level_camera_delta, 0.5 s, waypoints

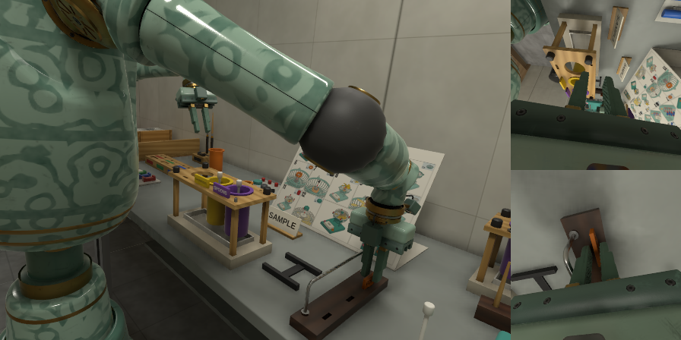R 260 350 561, 0 100 0, 67 0 -74, 14. L -148 140 941, 27 86 -43, 85 0 53, 23. Base. Camera 395, 2 26 96, 100 -7 0

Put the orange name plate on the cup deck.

R500510500500500500500 L500500500 B500500500
